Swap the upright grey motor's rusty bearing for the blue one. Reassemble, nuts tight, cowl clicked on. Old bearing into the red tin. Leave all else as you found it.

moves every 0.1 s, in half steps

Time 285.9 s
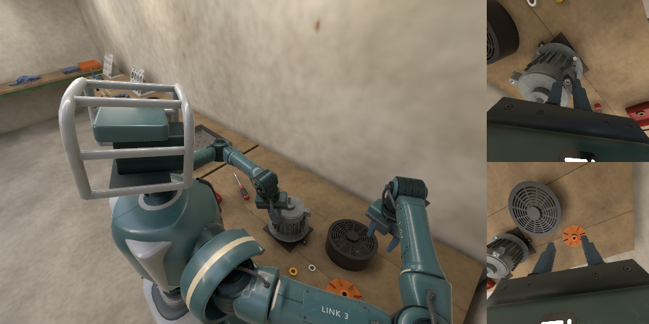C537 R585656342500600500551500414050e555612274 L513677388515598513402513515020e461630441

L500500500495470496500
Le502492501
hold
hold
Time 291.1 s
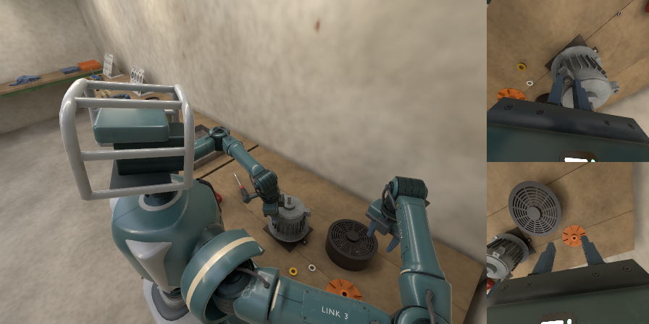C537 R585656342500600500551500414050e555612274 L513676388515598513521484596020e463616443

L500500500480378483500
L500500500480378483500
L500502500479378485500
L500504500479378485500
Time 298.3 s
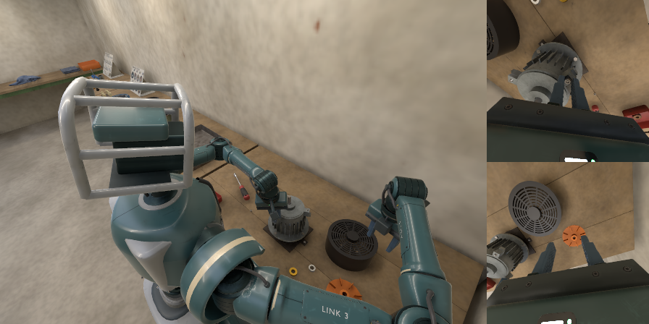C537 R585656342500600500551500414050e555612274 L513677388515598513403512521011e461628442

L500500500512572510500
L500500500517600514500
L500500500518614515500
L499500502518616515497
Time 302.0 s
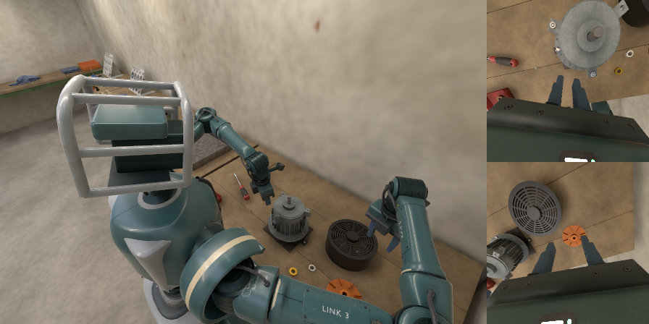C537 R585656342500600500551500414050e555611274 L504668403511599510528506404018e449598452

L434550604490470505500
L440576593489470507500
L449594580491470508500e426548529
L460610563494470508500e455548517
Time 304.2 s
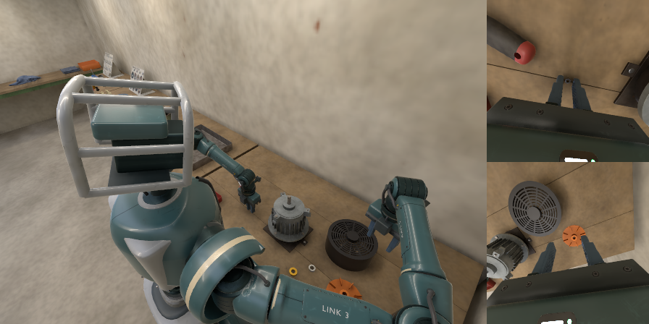C537 R585656342500600500551500414050e555611274 L486716429500600500565500424018e429624461

hold
hold
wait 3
L500500500500500500482
hold
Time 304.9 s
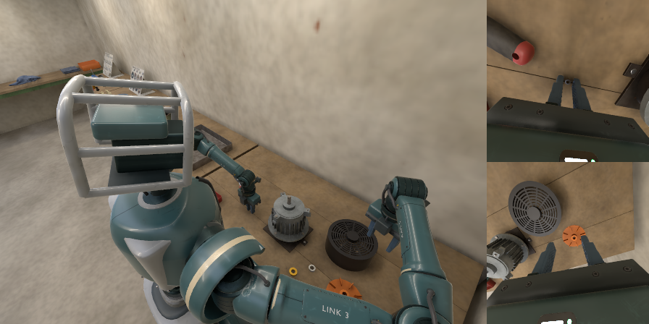C537 R585656342500600500551500414050e555611274 L486717429500600500565500424017e429624461

hold
hold
hold
hold
L500494500
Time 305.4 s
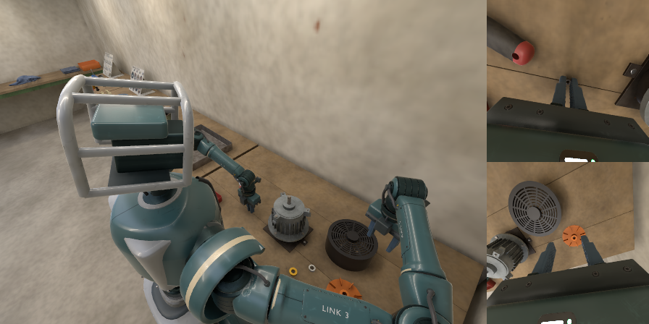C537 R585656342500600500551500414050e555611274 L486717429500600500565500424009e429625461

L500482500
L501462498500484500500
L503442497500460500500
L504428498500438500500e488464508
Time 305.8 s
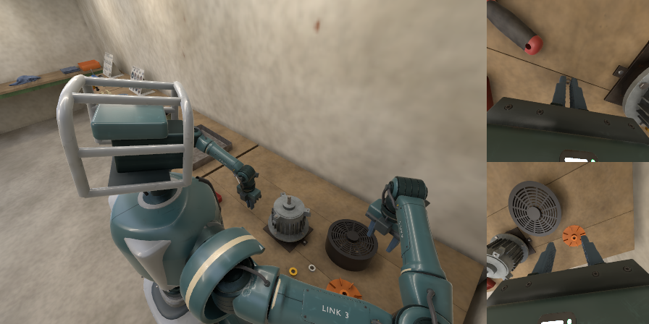C537 R585656342500600500551500414050e555611274 L487708429500600500578500437009e427621462

L507420495499424502500
L512416492499416502500
L517416489499410502500
L522418487500404500500
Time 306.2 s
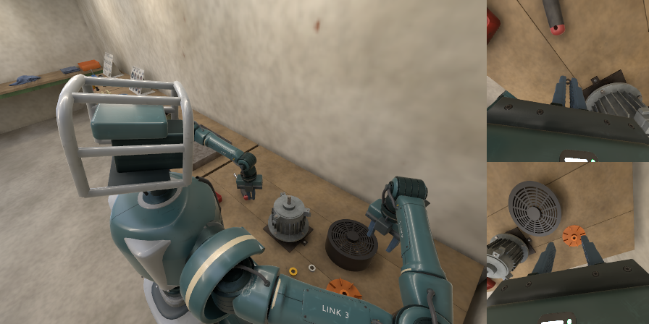C537 R585656342500600500551500414050e555611274 L490690427500600500600500494009e426614463

L528420482498400499500
Re500498500 L534424479498396499500e528466492
L538426477497390500500e535464490
L542430475499388502500e544468485
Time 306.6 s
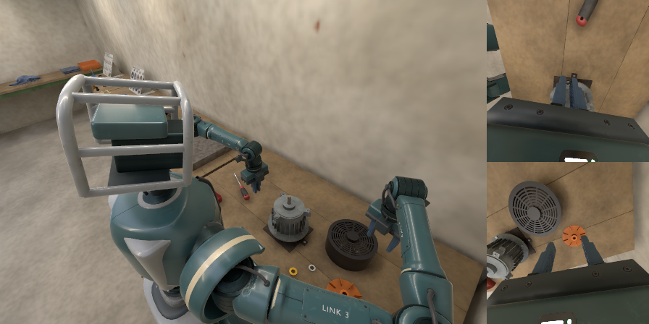C537 R585656342500600500551500414050e555611274 L497674423500600500576500565009e432608461

L546436471499386502500e547468482
L551440467500384500500
L555444465500382500500
L561448462498382499500
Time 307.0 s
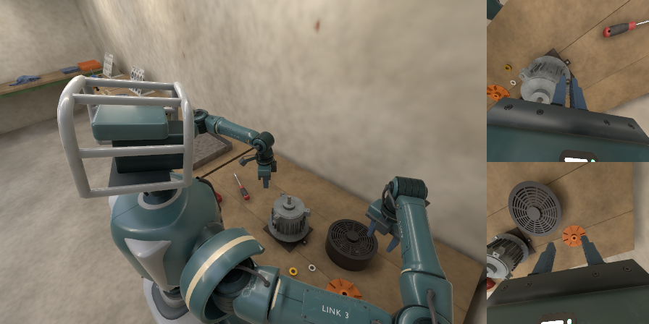C537 R585656342500600500551500414050e555611274 L508662416499600501503499600009e443601456

L563458462498384499500
L568464460498384499500
L569472459500386500500
L571482456500388500500
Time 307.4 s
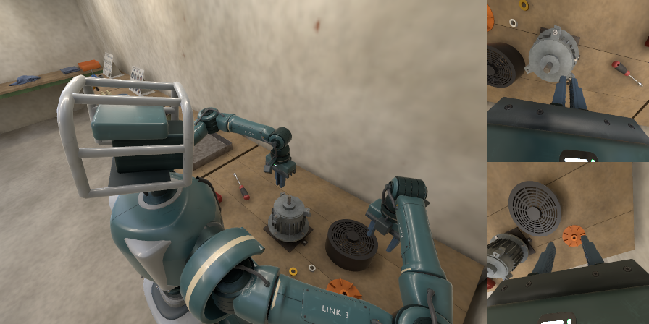C537 R585656342500600500551500414050e555611274 L522655407499600501429499570009e456597447

L573490454498392499500
L571504456498396499500
L570516457498400499500
L566534459498406499500
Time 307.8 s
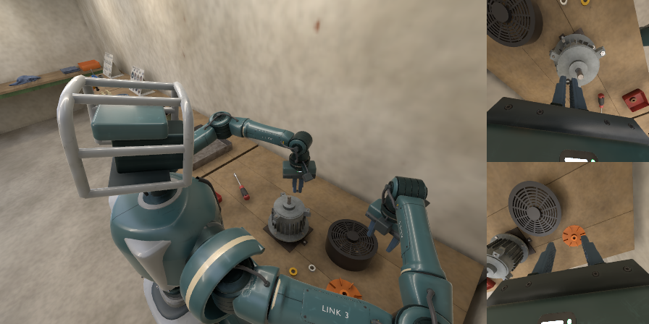C537 R585656342500600500551500414050e555611274 L537656398499600500400499504009e469596434

L558550465498412499500
L543564476500420500500
L527570486500426500500
L514562493500446500500
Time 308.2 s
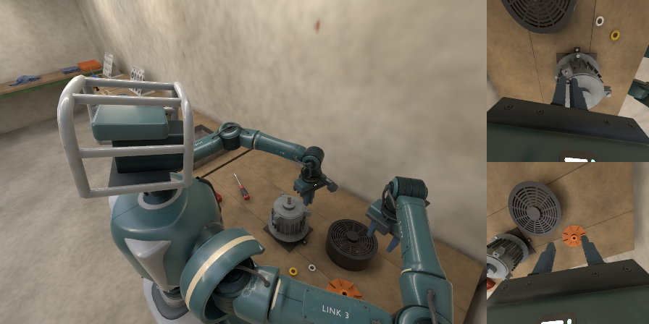C537 R585656342500600500551500414050e555611274 L544669393499600500413499450009e476603424

L504546498500474497500
L501528498
L500516500500500500500
L500508500
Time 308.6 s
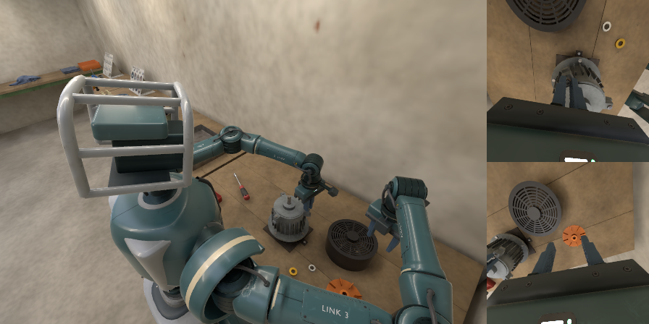C537 R585656342500600500551500414050e555611274 L545675393500600500416500445009e477606423

hold
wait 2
L500504500
L499508502
L499510502
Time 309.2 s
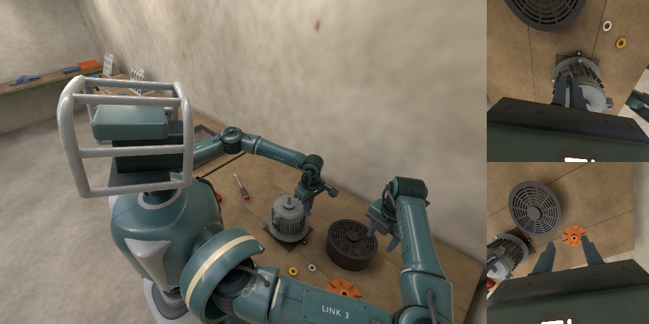C537 R585656342500600500551500414050e555611274 L545676393500600500416500445009e477607423

L500510500
L500496500
hold
hold
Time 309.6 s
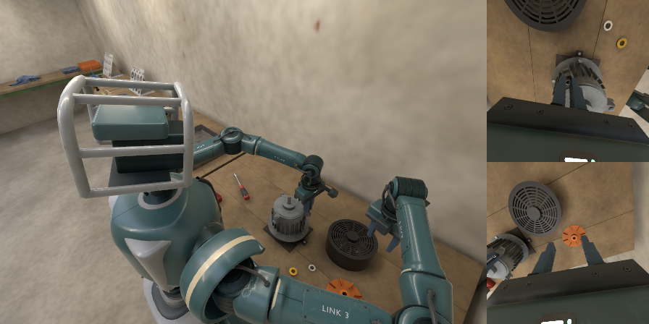C537 R585656342500600500551500414050e555611274 L545676393500600500416500445009e477607423

hold
hold
hold
L497498500500518500500
L496504499500540500500
